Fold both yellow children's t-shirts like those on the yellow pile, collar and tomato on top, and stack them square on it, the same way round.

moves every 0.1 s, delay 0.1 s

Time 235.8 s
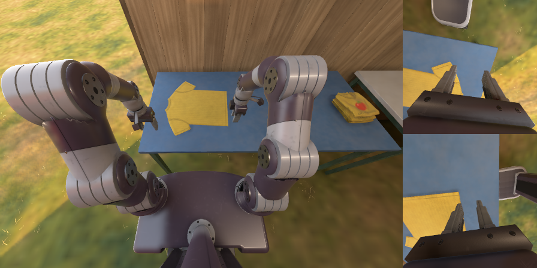C561 R547648359500600500502500400032e548546306 L437640337500600499400500500060e448537287 E500560

hold
hold
hold
R500501500 L503501502500504500500
R499504502 L506503505500507500497
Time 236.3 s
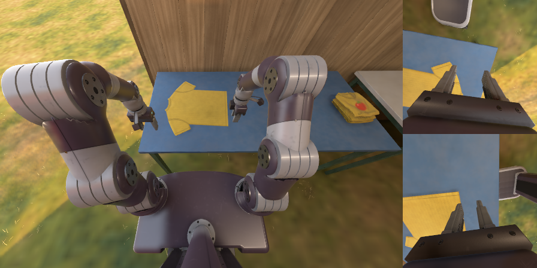C561 R547648359500600500502500400032e548546306 L437640337500600499400500500060e449537287 E500560

R499506503500501500500 L508504507500509500500
R499506503 L509505508500511500500
R499506504 L509506508501512500500
R499507504 L509506508501513500497
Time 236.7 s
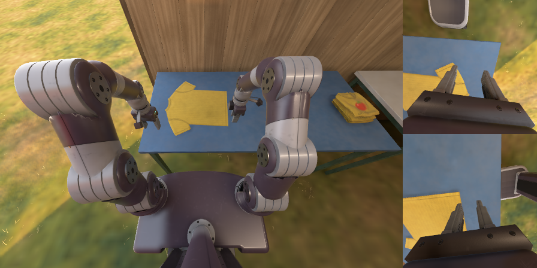C561 R546651361500600500501500400032e548548309 L440643340500600499401500515057e450539291 E500560

R499508504500501500500 L510507509500514500500
R499508505 L510508510500515500500
R499509505 L511509510501515500500
R498509506501501500500 L511510510501516500496
